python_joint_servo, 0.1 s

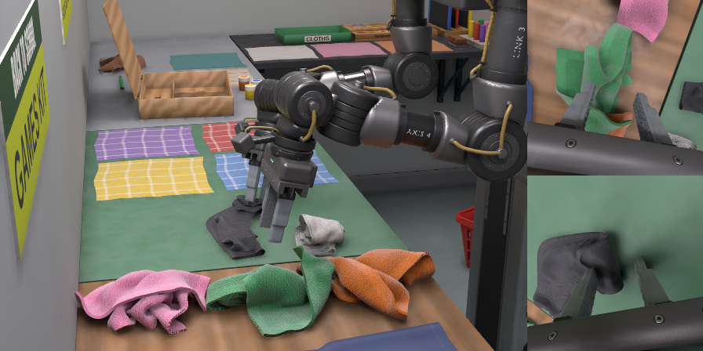R joints -6 -7 2 97 -33 -73 74, 412 -123 824, 26 26 -93, -65 -66 -37, 46. L joints 3 4 -6 110 13 -98 -4, 466 266 927, 24 1 -97, 4 -100 0, 48. Torso joints 931. Base. Camera 705 1404 1437, -18 -92 -34, -98 20 -1
right.servo_j([-0.113, -0.130, 0.026, 1.697, -0.579, -1.280, 1.296])
right.gripper.move(0.046)
left.servo_j([0.048, 0.064, -0.101, 1.918, 0.226, -1.717, -0.076])
left.gripper.move(0.048)
torso.move(0.931)
base.move(0.000, 0.000, 0.000)

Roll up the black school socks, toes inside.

right.servo_j([-0.098, -0.124, 0.007, 1.683, -0.561, -1.303, 1.302])
right.gripper.move(0.036)
base.move(0.000, 0.000, -0.001)
